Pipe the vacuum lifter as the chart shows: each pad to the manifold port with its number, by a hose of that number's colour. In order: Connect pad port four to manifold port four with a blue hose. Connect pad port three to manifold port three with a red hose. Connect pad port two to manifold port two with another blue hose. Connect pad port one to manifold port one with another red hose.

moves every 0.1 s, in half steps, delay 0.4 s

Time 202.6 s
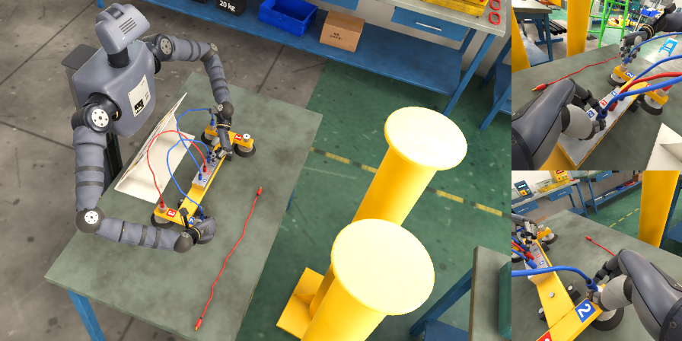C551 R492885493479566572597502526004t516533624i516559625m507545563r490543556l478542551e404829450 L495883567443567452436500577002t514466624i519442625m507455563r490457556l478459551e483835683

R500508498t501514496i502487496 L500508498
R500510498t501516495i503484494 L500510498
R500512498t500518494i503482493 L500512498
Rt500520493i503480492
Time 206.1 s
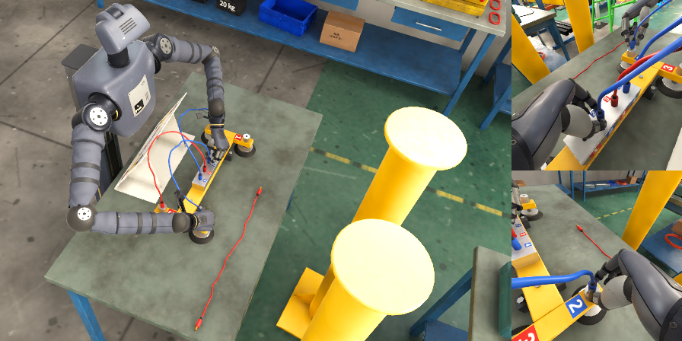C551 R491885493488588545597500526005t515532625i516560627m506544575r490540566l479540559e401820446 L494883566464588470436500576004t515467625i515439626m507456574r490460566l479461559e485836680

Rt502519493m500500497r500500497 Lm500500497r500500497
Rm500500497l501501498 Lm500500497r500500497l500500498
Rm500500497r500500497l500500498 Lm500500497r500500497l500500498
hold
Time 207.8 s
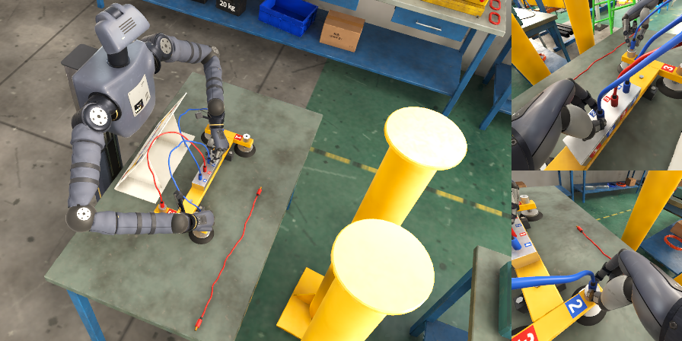C551 R491886493489588546597499526003t515533624i516558626m507545563r490542556l478542551e400820446 L494883566465588469436502576002t516465624i516441625m507455563r490458556l478458551e485837680

R494530495500500498500 L497530506500500498500
R494532497502498500500 L498532504r500499499
R494532499500498500500 L498534504502500500500
R494526499 L498528502
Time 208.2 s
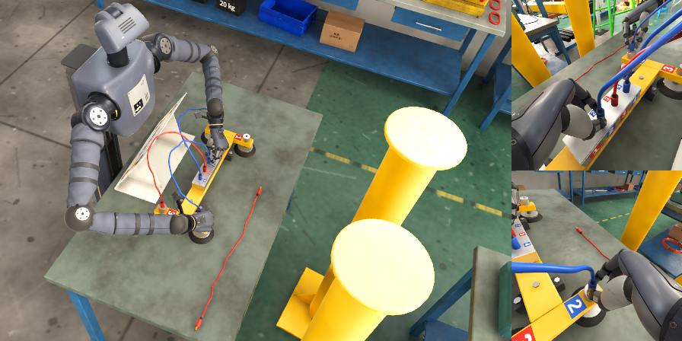C551 R491886493493588546597494525002t517535623i516558626m507545563r490543556l478542551e399821447 L494884567468588465436507576001t517464624i516440625m507455563r490457556l478458551e483837681

R492526499
R494526499500500504500
hold
hold
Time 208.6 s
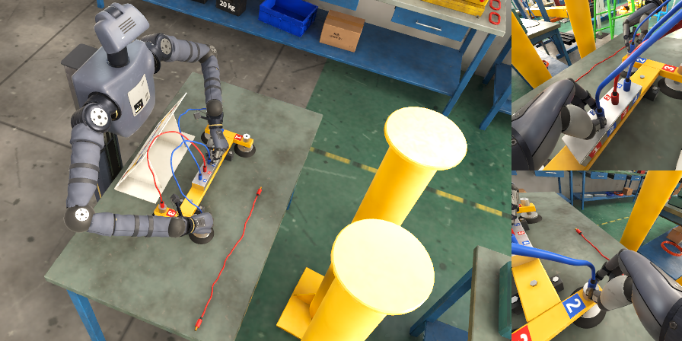C551 R491888493495588547596491526001t519535623i516558626m507545563r490543556l478542551e398822447 L494885567469588463436509576001t517463623i516440625m507455563r490457556l478458551e482837682

hold
hold
hold
R496520502497500508500 L498520500510500505500t502469485i506532483
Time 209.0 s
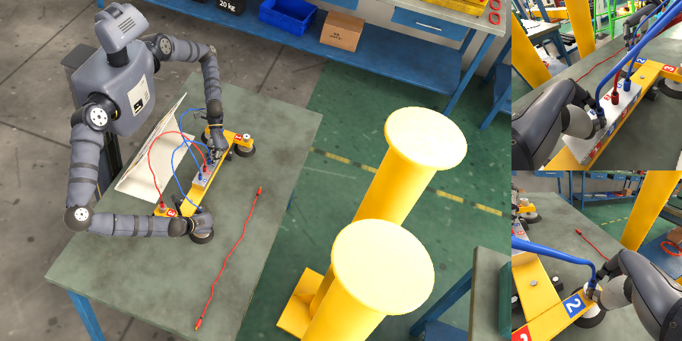C551 R491888493495588547596491526001t519535623i516559626m507545563r490543556l478542551e398822447 L494885567469588463436509576001t517463623i516440625m507455563r490457556l478458551e482837682

R498512504497500512500t500530486i506467482m500501500 L500514498511500509500t502471486i506531485
R500508504503498514500t501529487i506468483 L500508496509500513500t502472487i506530485
R500504504509498515500t501528488i506469485 L500504496502500516500t502472487i505529486
R500504500519498514500i505470485 L500504498492502521500t502472488i505527487
R498504498529500511500t502528488i506471486 L500506502481502526500t503472488i505526488e505480509
R498506498535500509500 L500506502477500528500
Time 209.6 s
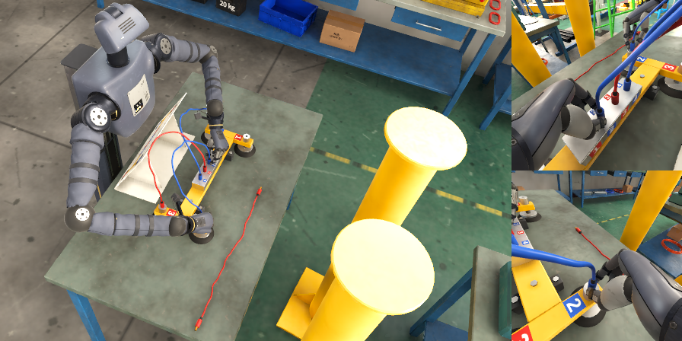C551 R491888493493588546597495525002t518535623i516559626m507545563r490543556l478542551e399822447 L494885567467588466436505576001t517464623i516440625m507455563r490457556l478458551e483837681

R498504498533500509500 L502506502479498526500
R498498500522500506500i506472486 L500500502486498517500t504473488
R498494502t503528488 L498494500t504472488i505525489
hold
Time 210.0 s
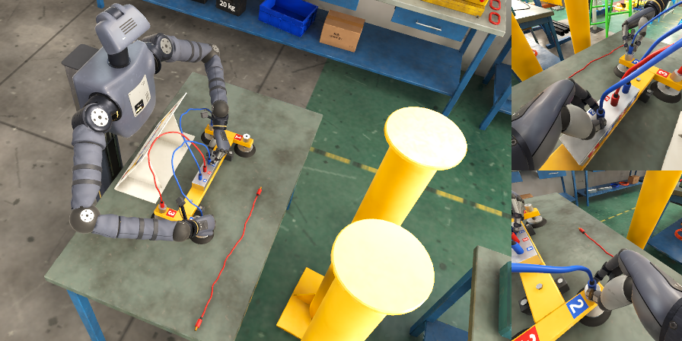C551 R492888493485580558597500526003t517534624i516558626m507545563r490543556l478542551e402824448 L494885567454580462436500577002t516465624i516440625m507455563r490457556l478458551e485834682

hold
Rt503521492i504478491 Lt503479491i503519492
Rt501507498i501492498 Lt501493498i501507498
Rt500499500i500501500 Lt500501500i500499500
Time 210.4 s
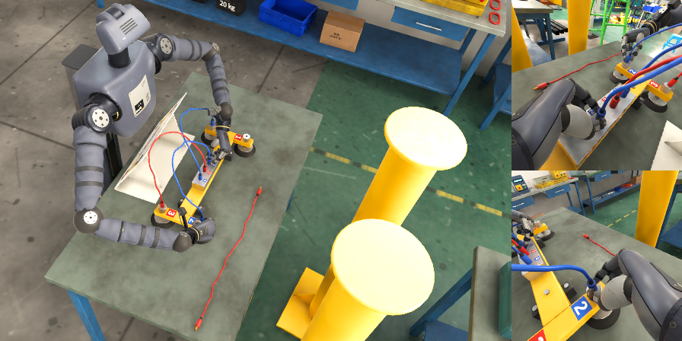C551 R492888493482570569597500525003t516534624i516558626m507545563r490543556l478542551e403828450 L495885567445570454435500576002t515465624i516441625m507455563r490457556l478458551e485833683

Rt500498500i499502500 Lt501502500i500498500
Rt501497500i500502500 Lt501503500i500497500
Rt501496500i499503500 Lt501503500i500496500
R500500500t500494500i499508499m500498503r500498503l500498504 Lt500507500i499494500m500501505r500502504l500502504
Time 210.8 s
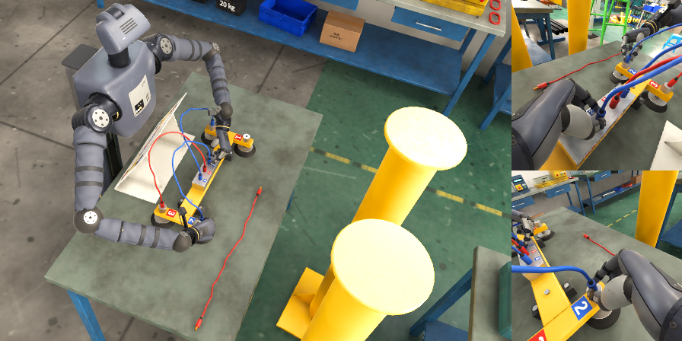C551 R491887493482570569597500525004t515534624i516559626m507545563r490543556l478542551e403828450 L495885567445570454435500576003t515465624i515440625m507455563r490457556l478458551e485833683

Ri500506499m500499504r500497504l500499503 Li499496500m500501504r500501503l500501503
Rm500500505r500498507l501498506 Li500498500m499501507r500502506l501502505
Rm500500504l501499504 Lt500501500m499500504r500501504l500500503
Rm500498505r500500504l500500503 Lm500499504r500500504l500500503
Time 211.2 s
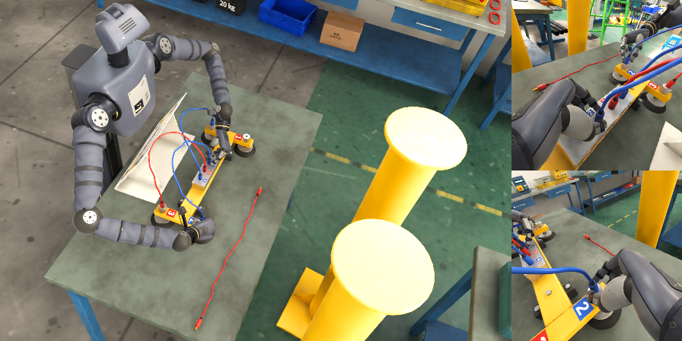C551 R491887493482569570597500526009t516530624i515562626m507545563r490543556l478542551e403828450 L494884566445569453435500576008t515469624i515436625m507455563r490457556l478458551e485833683

Rm500498504r500500502l500500502 Lm500500502r500500502l500500502
Rm500499503r500500502 Lm500500502r500500502
Rm500500502 Lm500500502l500500501
Ri500499500l501500501 Lm500500502r500500502l500500501
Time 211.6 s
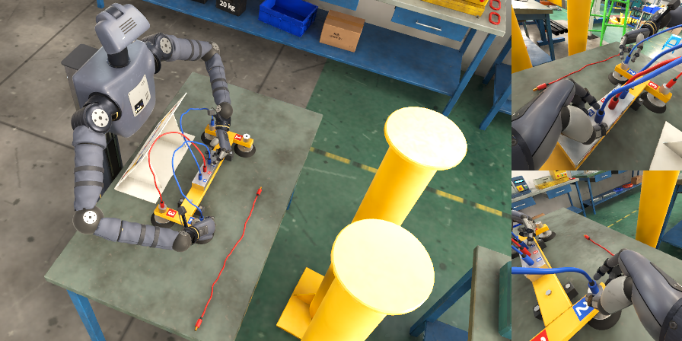C551 R491887493481569570597500526016t515526624i515568625m507544569r490540564l479539557e403828450 L494884567445569453435500576016t515475624i515432625m506456570r490459562l478460556e485833683

R500496498m499501501 L502498502r500501501
R504482482 L509488507m500500501r500501501
R509468465m500501501 L521476514m500500501l501501501
R515460451493504505500 L534468521502502502500
R515464445487508513500 L546468521501504506500
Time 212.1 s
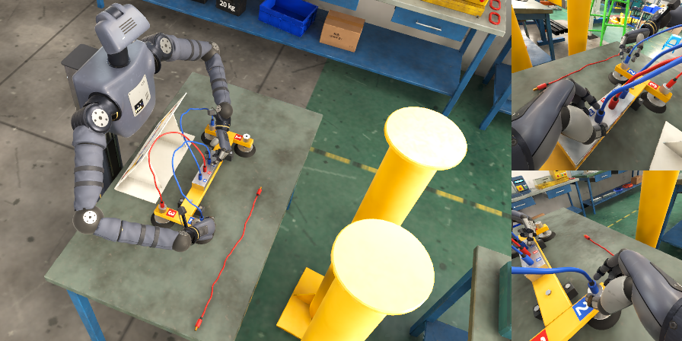C551 R491887493481569570597500526015t515525624i515568625m507542573r490540566l479539559e403828450 L494884567445569453435500576015t515474624i515432625m506456573r490459565l478460559e485833683

R512482455480512518500 L554492501505508513500
R509504471476516522500e513466489 L558520478508510521500
R510514475474518524500 L560538462512512523500
R509514475474516524500 L559544455514510521500
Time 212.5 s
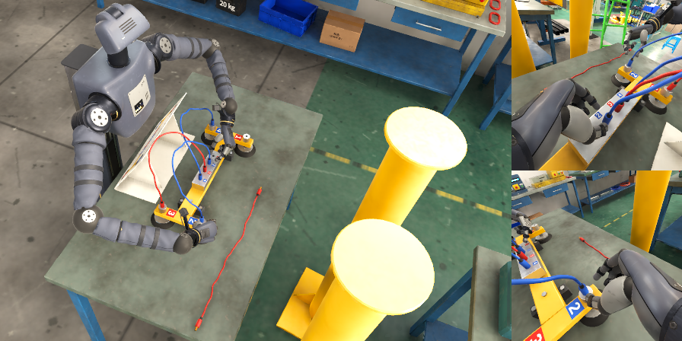C551 R494880485481571568597503524015t515525624i515568625m506543574r490540566l479539560e404825449 L500879570444569454436499577015t515474624i515432625m506456574r490460566l479461560e485830684

R508514477474516524500 L559544453519508516500e550516404
R508514479474516524500 L559540455521506508500
R508514479474516524500 L552528463525502494500
R508514477474518524500 L541518472526498484500
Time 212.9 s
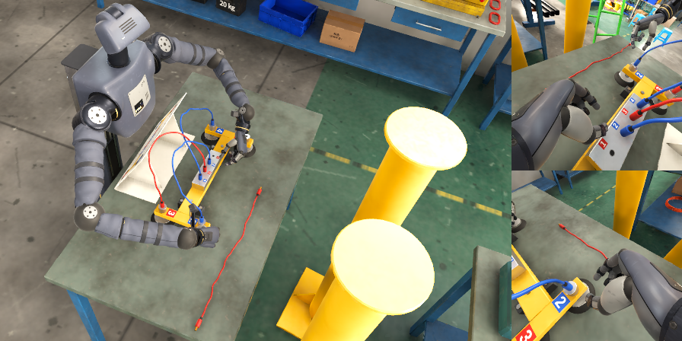C551 R496881477476579557597522510015t515525624i515568625m507543574r490540566l479539560e406818446 L512883565431562463443485581015t515474624i515432625m506456574r490460566l479461560e492835674

R506514477474518524500 L532506483522496480500
R508514479474516524500 L521498488518496478500
R508514479474516524500 L515494491518496476500
R508514479474516524500 L513494493519494474500
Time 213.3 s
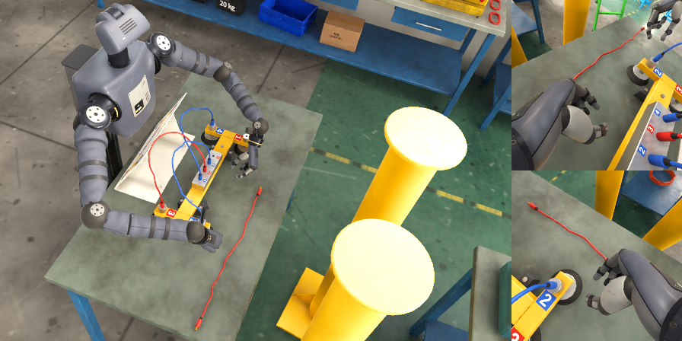C551 R497884472468583545591540492015t515525624i515568625m507543574r490540566l479539560e412815446 L523891557428565476447470579015t515474624i515432625m506456574r490460566l479461560e501837654

R508516477474516524500 L513494493517494473500
R510516477474516524500 L513494493516496475500
R508516477474516524500 L511494493516496477500
R508514477474516524500 L511494493518494478500
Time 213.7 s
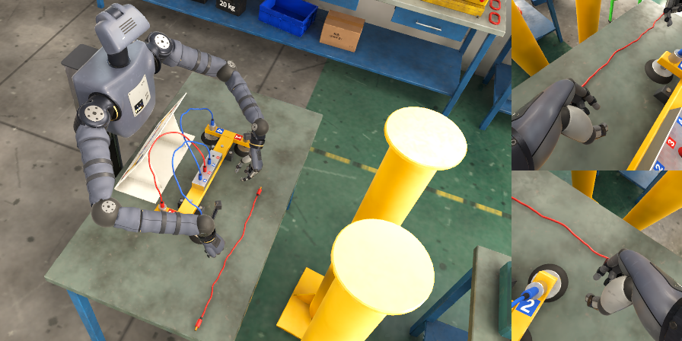C551 R498887467458584534581551472015t515525624i515568625m507543574r490540566l479539560e420814448 L528891555440579485439468573015t515474624i515432625m506456574r490460566l479461560e505832650

R508516477472516523500 L511494493518494476500e514478481
R508516479472516523500 L511494491516496475500e514478479
R510516477474516522500e560502542 L511494491516496475500
R511516473474516522500 L513494493518496476500
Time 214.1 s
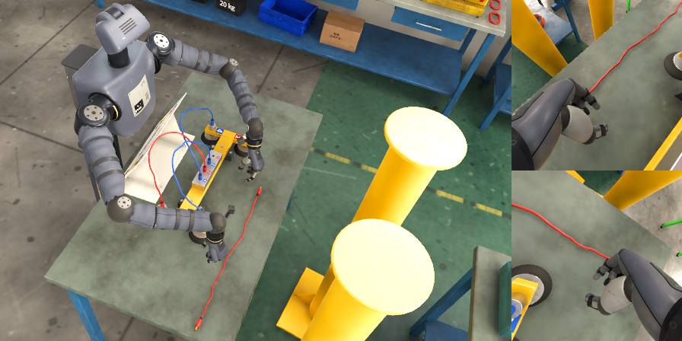C551 R500891461447581524567557452015t515525624i515568625m507543574r490540566l479539560e430813452 L532890554456590493431471566015t515474624i515432625m506456574r490460566l479461560e508827648

R507516465470512519500 L511494491518496476500
R504514454466506517500 L511496493518494478500
R502504442465496509500 L511496491516494477500
R498496434468484499500 L511496491516496475500
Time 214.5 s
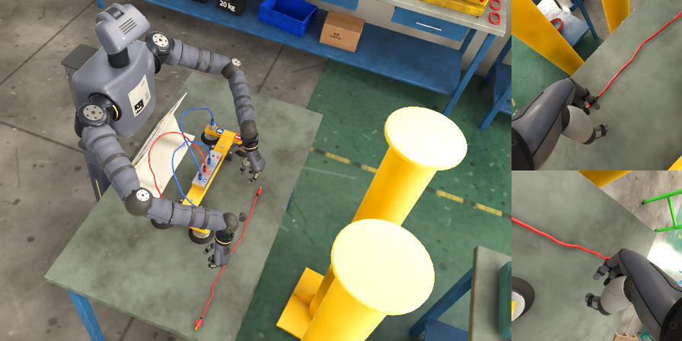C551 R501894455436575516550556434015t515525624i515568625m507543574r490540566l479539560e443814460 L535889552473596504424476560015t515474624i515432625m506456574r490460566l479461560e511823644

R492490433475476490500 L511496493518496476500
R488488439481470484500 L509494491518496476500
R488486443484468482500e443470444 L511494491518494476500
R489484447486468483500e445470450 L511496493518494478500
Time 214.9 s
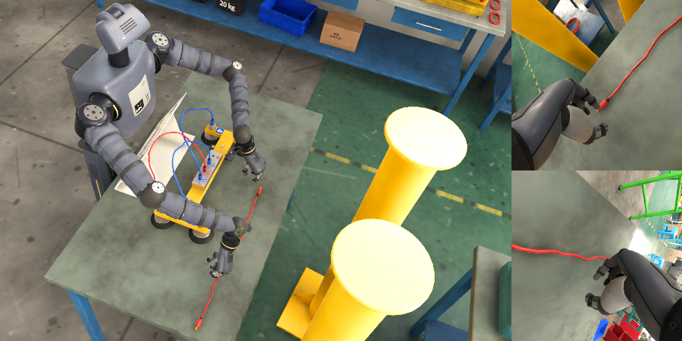C551 R502895442430571496545540420015t515525624i515568625m507543574r490540566l479539560e451816468 L539888551492598517417484554015t515474624i515432625m506456574r490460566l479461560e512821635

R489482451486468483500 L513498493518496478500
R489482451486468483500 L513500493518496478500
R487484448484470482500 L511504491518494476500
R487486446484470482500 L511508491518494476500
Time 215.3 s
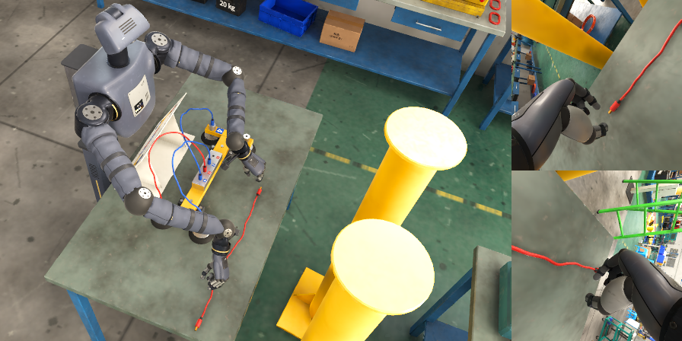C551 R500893430441576474564525428015t515525624i515568625m507543574r490540566l479539560e443812460 L541887550506596528413491549015t515474624i515432625m506456574r490460566l479461560e513821629

R487494446484470482500 L513522491518496476500
R489506447481470484500 L515534491518496478500
R489534451483472486500 L513548493516496479500e477524446
R490560457487476487500e484530500 L511554493514496481500
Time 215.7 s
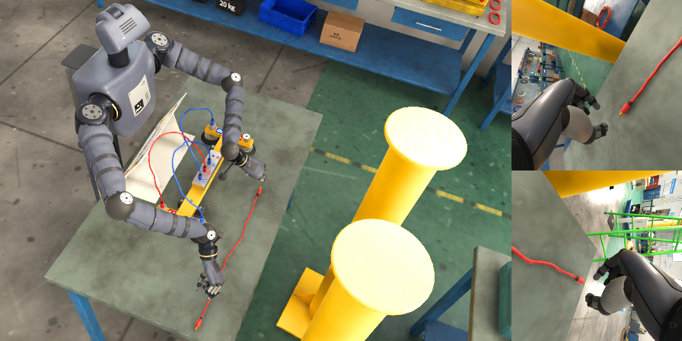C551 R499889418459578453582508443015t515525624i515568625m507543574r490540566l479539560e430808451 L545887549521589541411500545015t515474624i515432625m506456574r490460566l479461560e512821619

R491562467491484489500e499532506 L509548495510498485500
R496548480495490493500 L506534497507498491500
R499524492 L504518500503500494500
hold
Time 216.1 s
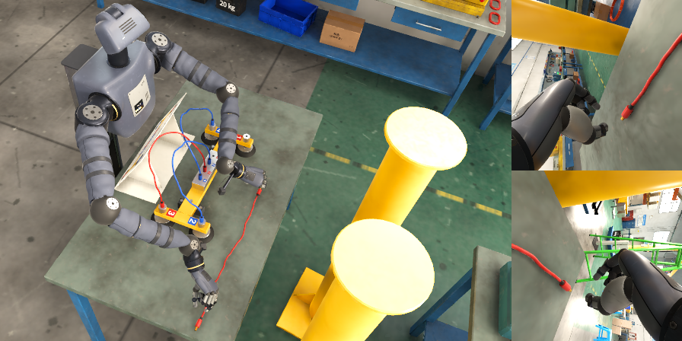C551 R497893406479575437592493461015t515525624i515568625m507543574r490540566l479539560e420809447 L548895548532578553410508543015t515474624i515432625m506456574r490460566l479461560e508825608

R500500502
hold
R498502500 L500502500500498500500
R496516496500496500500 L502514500500494500500
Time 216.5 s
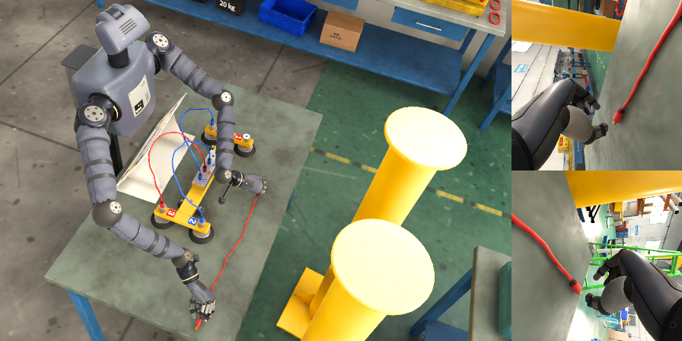C551 R497902402487574434594488467015t515525624i515568625m507543574r490540566l479539560e420815448 L549901547537574557410513542015t515474624i515432625m506456574r490460566l479461560e504830602

R495530493500494500500 L502528502500488500500
R495534493 L502536502500488500500
R498532496500498500500 L502536502500492500500e472534483
R500528498 L502532502500496500500e473534491
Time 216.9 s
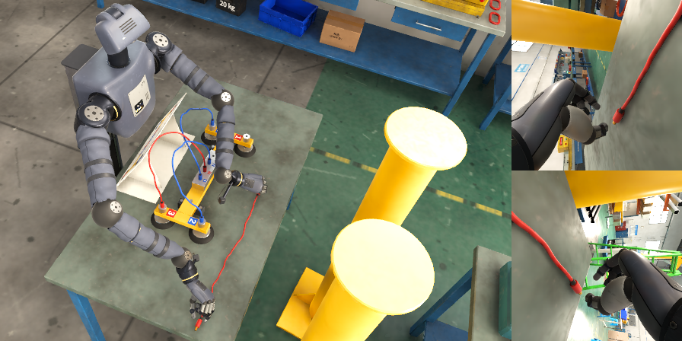C551 R496903402487574434594488468015t515525624i515568625m507543574r490540566l479539560e420815449 L550902547536574557410513541015t515474624i515432625m506456574r490460566l479461560e503831601

R500524502 L500526502500498500500e480524494
L500514502e490512497
R498508500
Rt503499501 Lt503501501
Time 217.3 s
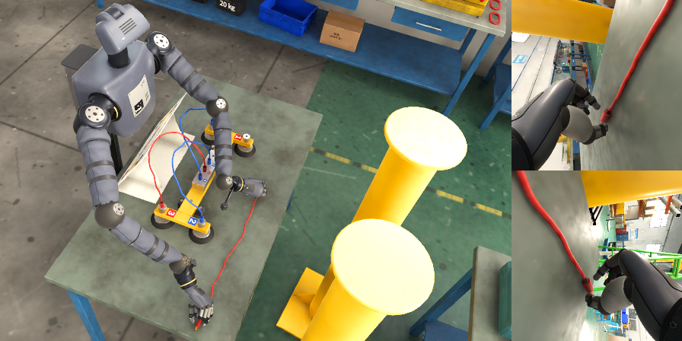C551 R496910401488574433595488470015t515525624i515568625m507543574r490540566l479539560e421819450 L550909548532574560407512535015t515474624i515432625m506456574r490460566l479461560e498835597

Lt504502501
Rt504499501
R498504498t505499501 L502504502t505502501
R500502498t504503501i500496500 L502502502t504497501i500504500
Rt503504500 Lt503496500i500505500e499506508
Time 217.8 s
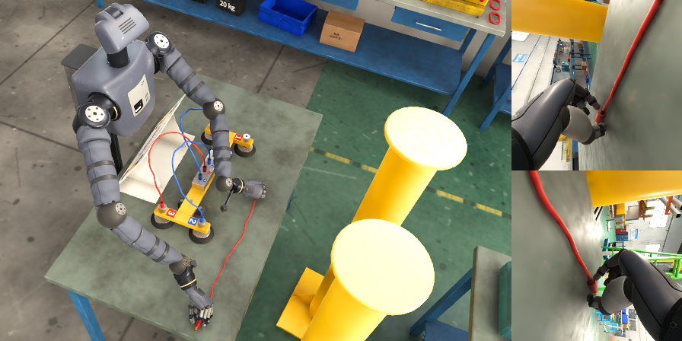C551 R496911401489574433595488470014t512527624i515568625m507543574r490540566l479539560e422821451 L549911547532574560407512534014t512473624i515432625m506456574r490460566l479461560e496838596

Rt502505500i500495500 Lt502495500i500505500
Rt502506500i500495500 Lt502494500i500505500
Rt502505500i500495500 Li500505500
Rt502505500i500495500 Lt502495500i500505500
Ri500499500 Lt502494500i500502500
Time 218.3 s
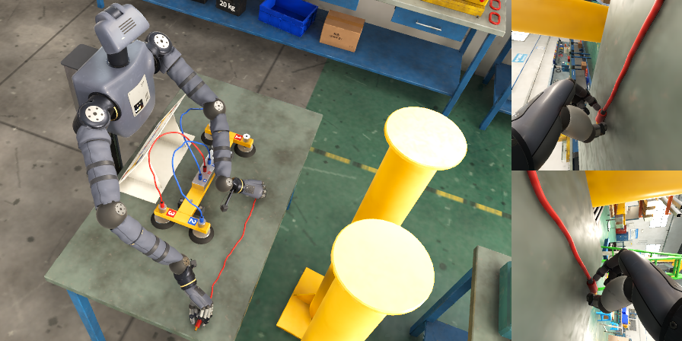C551 R496911401488574433595488470011t513528625i516565625m507543574r490540566l479539560e422821451 L550911548532574560407512534011t513472625i515435626m506456574r490460566l479461560e496839597

Rt503509497i501492497m500500499r500500499l500500499 Lt503491497i501508497m500500499r500500499l500500499
Rt504516494i503485494m500500497r500500497l500500497 Lt504484494i503516494m500500497r500500497l500500497
Rt504522492i504479491 Lt504478491i504522490l501500497
Rm500500497r500500497l501500497 Lt504479492i504521491m500500497r500500497
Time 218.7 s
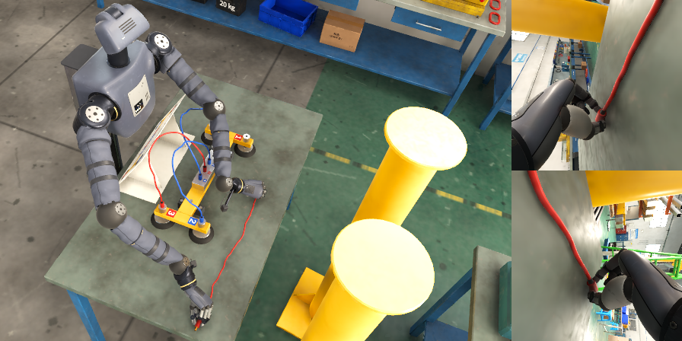C551 R496911401488574433595488470005t513532625i515560626m507543574r490540566l479539560e422821451 L550911548532574560407512534005t513468625i515440626m506456574r490460566l479461560e496839597

Rm500500497r500500497 Lm500500497r500500497l501499497
Rt504520493m500500497l501501498 Lm500500497
Rm500500497r500500497l500500498 Lm500500497r500500497l500500498
Lt505480493m500500497r500500497l500500498
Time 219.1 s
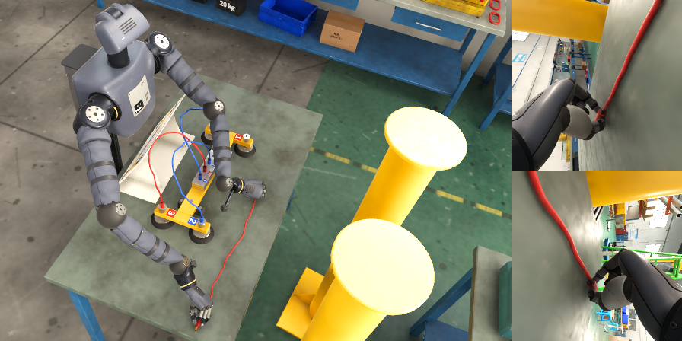C551 R496911401489574433595488470002t513534624i516559625m507544572r490540564l479539557e422821451 L550911548532574560407512534002t513466624i516441625m507456572r490460563l479461557e496839597

R500498502m500500497r500501497l500500498 L500498500
R501478508502498500500 L500484502m500500497r499499498l500499498
R506452519506496503500t505517494i502483493m500500497r500501498l500501498 L503466508498500502500t506483494i500518493m500500497
R516434544511490507500t504511497i500489497r500501498 L508452525493502505500t505489497i499512496r500499498
